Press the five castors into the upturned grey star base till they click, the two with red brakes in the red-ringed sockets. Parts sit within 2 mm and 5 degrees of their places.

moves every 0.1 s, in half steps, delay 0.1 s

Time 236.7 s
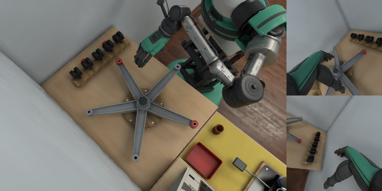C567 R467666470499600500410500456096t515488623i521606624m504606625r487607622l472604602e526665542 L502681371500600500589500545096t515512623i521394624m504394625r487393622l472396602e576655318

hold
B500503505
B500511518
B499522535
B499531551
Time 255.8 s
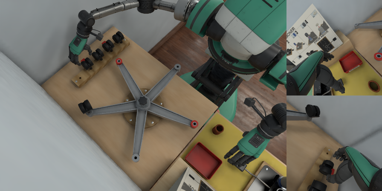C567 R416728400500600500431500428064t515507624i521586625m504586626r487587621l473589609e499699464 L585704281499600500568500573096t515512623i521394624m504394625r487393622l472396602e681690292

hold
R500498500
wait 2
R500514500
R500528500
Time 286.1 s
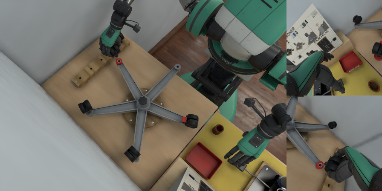C567 R457714401496600505431501427041t516519624i521575625m504575625r487574622l472586610e522667487 L585704281499600500568500573096t515512623i521394624m504394625r487393622l472396602e680690292

hold
hold
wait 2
R502502501
R504510500
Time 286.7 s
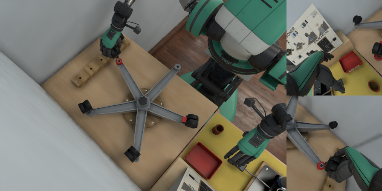C567 R457715400496600505432501427041t516519624i521575625m504575625r487574622l472585610e521667487 L585704281499600500568500573096t515512623i521394624m504394625r487393622l472396602e680690292

R505520499
R503528499
R503536499t501549478l500499500
R502542501
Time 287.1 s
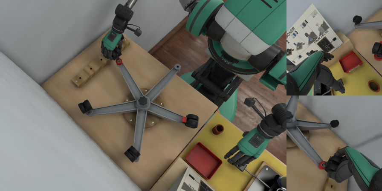C567 R458720400496600505432501427041t516519624i521575625m504575625r487574622l472585610e521667487 L585704281499600500568500573096t515512623i521394624m504394625r487393622l472396602e680690292

R502544501
R502544501
R501544503
R499538502t507549479i500472492r501492498l500499500
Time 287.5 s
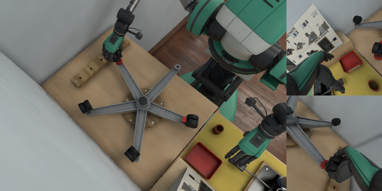C567 R458725400495600503431499427041t514518624i520575625m504575625r487575622l472584610e521667487 L586704281499600500568501573096t515512623i521394624m504394625r487393622l472396602e680690292

R499534502
hold
hold
hold
R501532503
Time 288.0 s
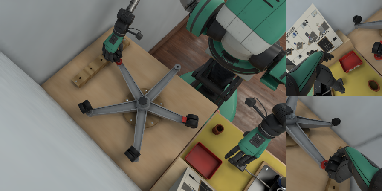C567 R458725400495600504431499427041t515518624i522574625m504574625r488574622l472583610e521667487 L586704281499600500568501573096t515512623i521394624m504394625r487393622l472396602e680690292

hold
hold
R502526501
R500516500
R500508500
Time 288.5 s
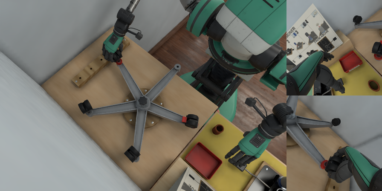C567 R458725400495600504432499427041t515518624i522574625m504575625r488574622l472583610e521667487 L586704281499600500568501573096t515512623i521394624m504394625r487393622l472396602e680690292

R500502500
R502496501
R502490501
R500488500
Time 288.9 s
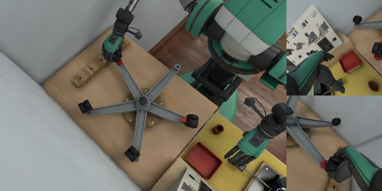C567 R458724400496600504432501427041t516518624i522575625m504575625r488574622l472583610e521667487 L585704281499600500568500573096t515512623i521394624m504394625r487393622l472396602e680690292

hold
hold
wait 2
R502498501t502527493i499485497m500492498r500496499
Rt500501500i499500500m500499500r500501500
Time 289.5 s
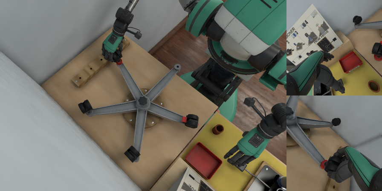C567 R458724400497600504432501427041t516518624i522575625m505575625r488574622l472583610e521667487 L585704281499600500568500573096t515512623i521394624m504394625r487393622l472396602e680690292

Rt500499500i500501500m500501500l500501500
Rt500499500i500502500m500502500r500502500l500502500
Rt500499500i501502500m500502500r500502500l500503500
R502500501t500498500i500502500m500503500r500503500l500503500
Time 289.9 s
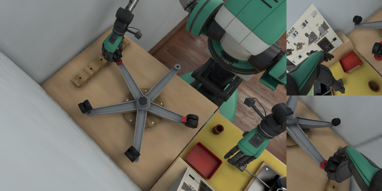C567 R458724400496600504432500427047t516515624i522577626m505577626r488576622l472585610e521667487 L585704281499600500568500573096t515512623i521394624m504394625r487393622l472396602e680690292

Rt500492500i500508500m500508500r500508500l501505499
Rt500490500i499511500m500511500r500511500l500510497
Rt499493500i499508500m500508500r500508500
Rt499498500i499502500m500502500r500503500l500505498
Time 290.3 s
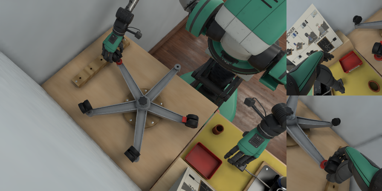C567 R458724400496600504432501427064t516507625i521586626m504586626r488586622l472593608e521667487 L585704281499600500568500573096t515512623i521394624m504394625r487393622l472396602e680690292

R502502501l500501500
Rl500499500
R500500500l500498501
Rl500497501
Rl500497501
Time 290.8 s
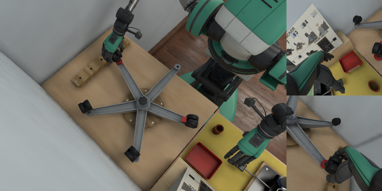C567 R458724400496600505432501427065t515507625i521587626m504586626r488587622l472594608e521667487 L585704281499600500568500573096t515512623i521394624m504394625r487393622l472396602e680690292

R500492500l500496501
R500476500
R500458500
R501442503
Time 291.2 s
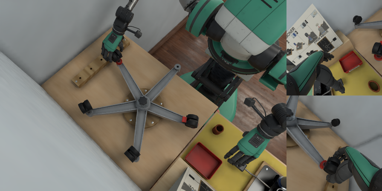C567 R458722400496600504432501427065t515507625i521587626m504586626r488587622l472589609e521667487 L585704281499600500568500573096t515512623i521394624m504394625r487393622l472396602e680690292

R499428513
R498416531498500499500
R498426559
R497456587497500498500
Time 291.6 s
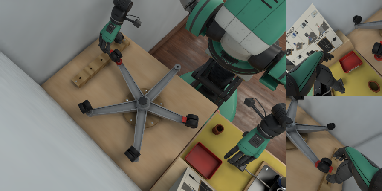C567 R458706404496600504431500427065t515507625i521587626m504586626r488587622l472589609e524665488 L585704281499600500568500573096t515512623i521394624m504394625r487393622l472396602e680690292

R497494603498500496500
R498526606498500496500
R497550598498500496500
R497566591498500496500
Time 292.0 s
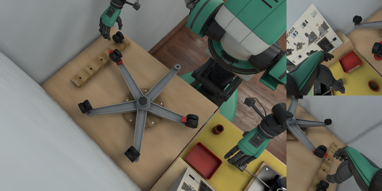C567 R458707424498600502431500427065t515507625i521587626m504586626r488587622l472589609e537664495 L585704281499600500568500573096t515512623i521394624m504394625r487393622l472396602e680690292

R496572581
R498574571498500499500
R500568551498500499500
R501554531
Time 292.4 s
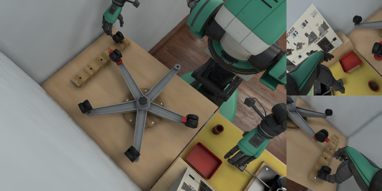C567 R457721440499600500431499427065t515507625i521587626m504586626r488587622l472589609e545668499 L585704281499600500568500573096t515512623i521394624m504394625r487393622l472396602e680690292

R501534514
hold
hold
R500498500
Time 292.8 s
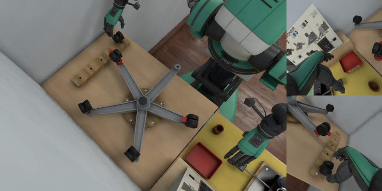C567 R457727443500600500431500427065t515507625i521587626m504586626r488587622l472589609e546669500 L585704281499600500568500573096t515512623i521394624m504394625r487393622l472396602e680690292

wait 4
R500498500
hold
hold
hold
R500514500
R499528502500502500500
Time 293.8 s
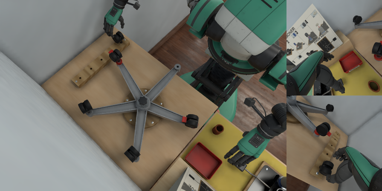C567 R457727443500600500431500427065t515507625i521587626m504586626r488587622l472589609e546669500 L585704281499600500568500573096t515512623i521394624m504394625r487393622l472396602e680690292

R499542502
R500544500t500502500i500499500m500497500r500498500l500496500
R502544501t500504500i500496500m500495500r500495500l500494500
R502540501501500498500m500495500l500494500
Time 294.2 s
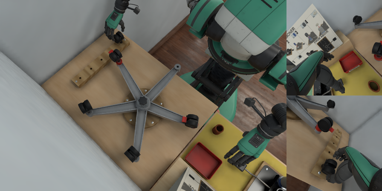C567 R457736443500600500431500428063t515508625i521586626m504585626r488586622l473586609e545670500 L585704281499600500568500573096t515512623i521394624m504394625r487393622l472396602e680690292

R500534500t500504500i500496500m499495500r500495500l500494500
R500524500500500500500t500504500i500496500m499495500r500495500l500494500
R500512500t500504500i500496500m500495500r500495500l500494500
R502504501t500504500i500495500m500494500r500495500l500494500
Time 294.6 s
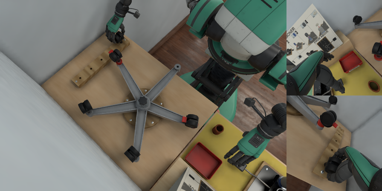C567 R457742443500600500431500428052t515512625i521581626m504578626r488579622l472578609e543671499 L585704281499600500568500573096t515512623i521394624m504394625r487393622l472396602e680690292

Rt500504500i500495500m500494500r500495500l500494500
Rt500504500i500494500m500497500r500495500l500494500
Rt500499500i500494500m500500499r500495500l500494500
Ri500497500r500499500l500495500
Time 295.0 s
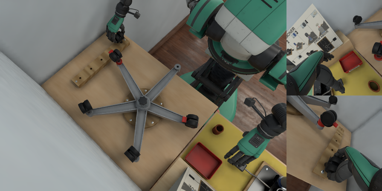C567 R457742443500600500431500428045t515514625i521575626m504575626r488574622l472571609e543671499 L585704281499600500568500573096t515512623i521394624m504394625r487393622l472396602e680690292

Rt501520496i500491498m500493498r500497499l500500501
R500490500t503541488i500481495m501488497r500495499l500502500
R500474500t505552478i500473491m501484495r500493498
R502452497t504550479
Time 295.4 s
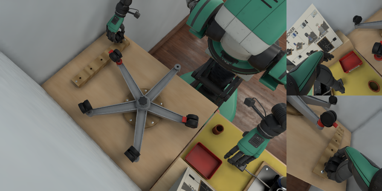C567 R457741443500600500431500428042t516517624i521574626m504573625r488573622l472570609e543671499 L585704281499600500568500573096t515512623i521394624m504394625r487393622l472396602e680690292

R509434493t504550478i499471490m500483495r500492498l500498500
R526426480500494500500
R552426463500484500500
R569438450498466499500r501493498
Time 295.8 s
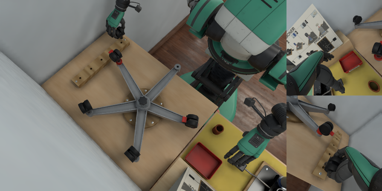C567 R460728441500600500433500426041t517518624i521574626m503573625r487572622l472568609e546669500 L585704281499600500568500573096t515512623i521394624m504394625r487393622l472396602e680690292

R573450448497450501500
R572462450497440501500
R573470448497436501500
R574474446497436501500
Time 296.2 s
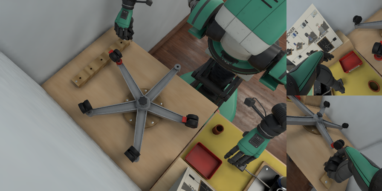C567 R473720431499600500456499410041t517518624i521574626m503573625r488572621l472568609e550672501 L585704281499600500568500573096t515512623i521394624m504394625r487393622l472396602e680690292

R574478446497434501500
R576480447498434499500t502550478
R574482446498436499500
R575484444498436499500
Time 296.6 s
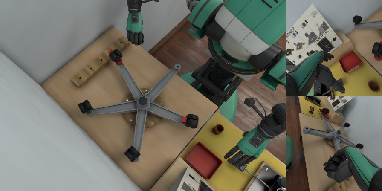C567 R488715421498600499500499400041t517518624i521574626m503573625r488572621l472568609e546677502 L585704281499600500568500573096t515512623i521394624m504394625r487393622l472396602e680690292

R577488445499436502500
R577490445499434502500
R577490445498436499500
R576492447498436499500
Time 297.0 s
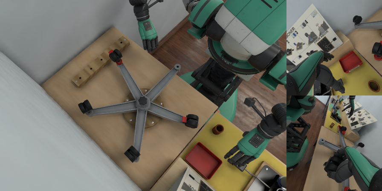C567 R505712408497600498548499412041t517517624i521574626m503573625r488572621l472568609e536680499 L585704281499600500568500573096t515512623i521394624m504394625r487393622l472396602e680690292

R576494447497436501500
R576498447497436501500
R576500447500438500500t501550478m501482494
R574504446500440500500
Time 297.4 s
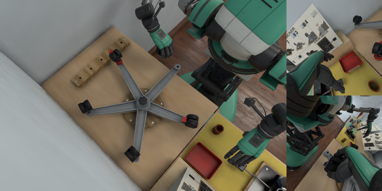C567 R521712397497600496581499442041t517517624i521574626m503573625r488572621l472568609e520683490 L585704281499600500568500573096t515512623i521394624m504394625r487393622l472396602e680690292

R574508446499444502500
R565512453497456501500
R548516466498474499500
R529516482
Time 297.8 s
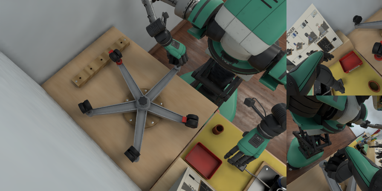C567 R534714386498600495597501474041t516517624i521574626m504573625r488573621l472568609e503689472 L585704281499600500568500573096t515512623i521394624m504394625r487393622l472396602e680690292

hold
hold
R500498500
hold
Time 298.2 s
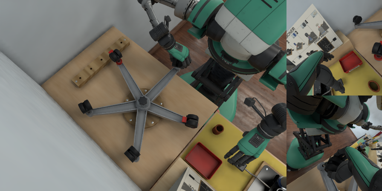C567 R537716385499600495597500476041t516517624i521574626m504573625r488573621l472568609e500690468 L585704281499600500568500573096t515512623i521394624m504394625r487393622l472396602e680690292

R501500498
R503506495
R505514491499500502500
R504524493
R501532498
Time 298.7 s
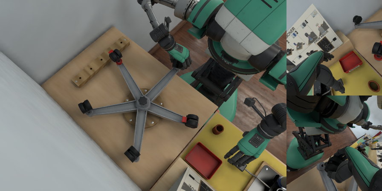C567 R537717384498600494597500475041t516517624i521574626m504573625r488573621l472568609e500690468 L585704281499600500568500573096t515512623i521394624m504394625r487393622l472396602e680690292

R502538501
R502542501
R502544501
R500542500
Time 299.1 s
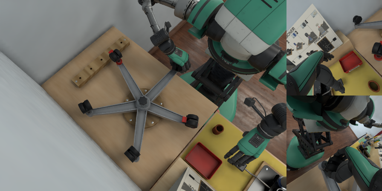C567 R538725384498600494597501476041t516517624i521574626m504573625r488573621l472568609e501691469 L585704281499600500568500573096t515512623i521394624m504394625r487393622l472396602e680690292

R498536499t505551478m501484495r500494499
R497526501
R496518500
hold
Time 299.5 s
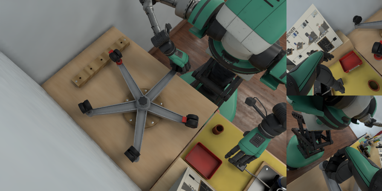C567 R538726384498600493597501475041t515516624i521572625m504572624r487572621l472568609e501691470 L586704281499600500568501573096t515512623i521394624m504394625r487393622l472396602e681690292

hold
hold
hold
hold
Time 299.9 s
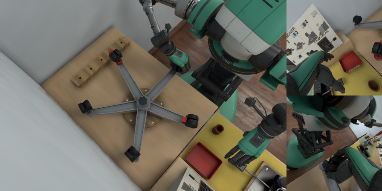C567 R538726384498600494597501475041t515516624i521572625m504572624r487572621l472568609e501692470 L585704281499600500568501573096t515512623i521394624m504394625r487393622l472396602e680690292

R496516500
R496510500
R496506500
R496500500
R496494500
R497490498
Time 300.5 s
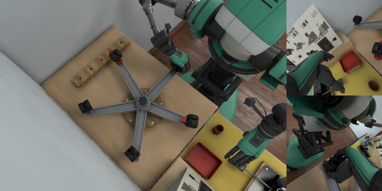C567 R538726384498600494597501476041t515517624i521573625m504573625r487572621l472568609e501692469 L585704281499600500568500573096t515512623i521394624m504394625r487393622l472396602e680690292

R498488499t505551478m500483495r501493498
R498488499500500500500
hold
hold
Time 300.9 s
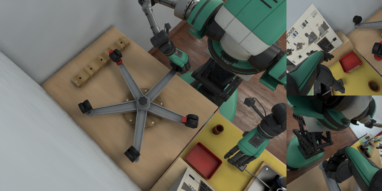C567 R538726384498600494597500476041t516517624i521574625m504573625r488573622l472568609e501692469 L585704281499600500568500573096t515512623i521394624m504394625r487393622l472396602e680690292

R500498500t502528494i499485497m501491498r500496499
R498496499t499500500i500499500m500499500r500500501
Rt500499500i500501500m500501500r500501500l500501500
Rt500499500i500502500m500502500r500502500l500502500
Rt500499500i500502500m500502500r500502499l500503500
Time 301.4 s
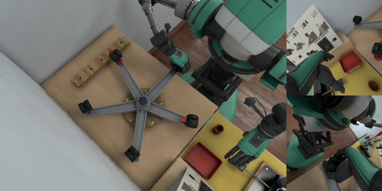C567 R538725384498600494597500476045t516515625i521575626m504574626r488574622l472568609e501692469 L585704281499600500568501573096t515512623i521394624m504394625r487393622l472396602e680690292

Rt500498500i500502500m500502500r500503500l500504500
Rt500494499i500508499m500508499r500508500l500513500
Rt500491499i500512499m500512499r500513500l500518500
Rt499494500i500509500m500509500r500509500
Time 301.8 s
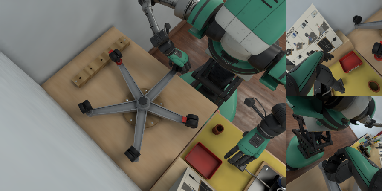C567 R538725384498600494597500476055t516511624i521581625m504580625r488580622l472578610e501692469 L585704281499600500568500573096t515512623i521394624m504394625r487393622l472396602e680690292

Ri500503500m500503500
hold
R500492500t500501500
R500478500i500499500
R499460502
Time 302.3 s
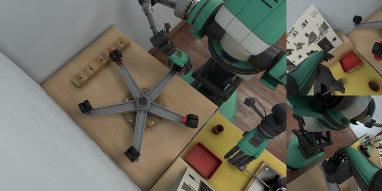C567 R538725384498600494597500476065t515506624i521587625m504586625r488587622l472589609e501692469 L585704281499600500568500573096t515512623i521394624m504394625r487393622l472396602e680690292

R499444502
R489430510
R476418521
R461420535
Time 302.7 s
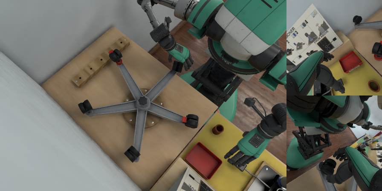C567 R537714384498600494597500476064t515507624i521586625m504586625r488587622l472589609e500690467 L585704281499600500568500573096t515512623i521394624m504394625r487393622l472396602e680690292

R450432545502500501500
R449452547
R459474538
R474490524
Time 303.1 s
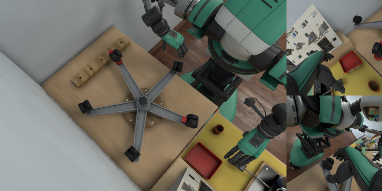C567 R528700393498600494597501476064t515507624i521586625m504586625r488587622l472589609e503687472 L585704281499600500568500573096t515512623i521394624m504394625r487393622l472396602e680690292

hold
R496498502
hold
hold
